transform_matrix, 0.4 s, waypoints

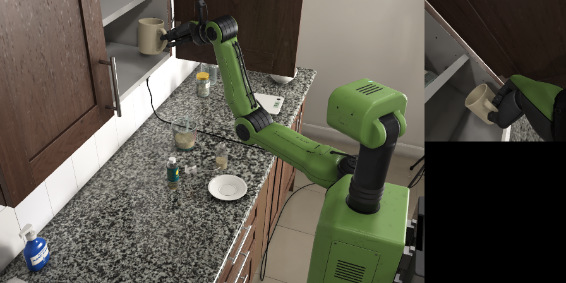R 700 -415 637, 91 23 -36, 17 -97 -19, 6, tips 17 33 124, 20 52 125, 3 56 125, -12 48 120. Camera 75 793 1202, 30 -76 -57, -93 -37 1
matrix: 0.388 0.170 0.906 0.700 -0.108 -0.968 0.228 -0.415 0.915 -0.186 -0.357 0.637; gripper: 0.006; thumb: 0.017 0.033 0.124; index: 0.020 0.052 0.125; middle: 0.003 0.056 0.125; ring: -0.012 0.048 0.120

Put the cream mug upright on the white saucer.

matrix: 0.376 0.130 0.917 0.632 -0.105 -0.978 0.181 -0.400 0.921 -0.164 -0.354 0.637; gripper: 0.000; thumb: 0.012 0.053 0.116; index: 0.020 0.037 0.118; middle: 0.004 0.046 0.120; ring: -0.013 0.053 0.123
